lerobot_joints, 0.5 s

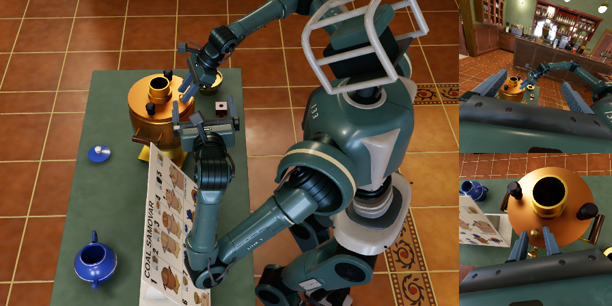R joints 99 30 -97 99 -99 55 29, 542 -16 280, 41 40 -82, 70 -71 1, 31. L joints 42 43 32 134 -74 86 10, 325 235 557, 57 -82 -7, -82 -57 3, 110. Torso joints 392. Base. Camera -147 1010 1462, 30 -57 -76, -88 -47 0
{"right_j1.pos": 98.6, "right_j2.pos": 30.3, "right_j3.pos": -96.7, "right_j4.pos": 98.8, "right_j5.pos": -99.2, "right_j6.pos": 55.3, "right_j7.pos": 28.8, "right_grip.pos": 28, "left_j1.pos": 41.6, "left_j2.pos": 43.0, "left_j3.pos": 31.7, "left_j4.pos": 133.6, "left_j5.pos": -73.7, "left_j6.pos": 86.4, "left_j7.pos": 9.9, "left_grip.pos": 100, "t1.pos": 391.8, "forward.pos": 0.0, "left.pos": 0.0, "turn_left.pos": 0.0}

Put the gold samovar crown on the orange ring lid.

{"right_j1.pos": 99.9, "right_j2.pos": 40.4, "right_j3.pos": -96.1, "right_j4.pos": 103.4, "right_j5.pos": -98.1, "right_j6.pos": 56.7, "right_j7.pos": 27.2, "right_grip.pos": 64, "left_j1.pos": 41.6, "left_j2.pos": 43.0, "left_j3.pos": 31.7, "left_j4.pos": 133.6, "left_j5.pos": -73.7, "left_j6.pos": 86.4, "left_j7.pos": 9.9, "left_grip.pos": 100, "t1.pos": 391.8, "forward.pos": 0.0, "left.pos": -0.1, "turn_left.pos": 0.0}
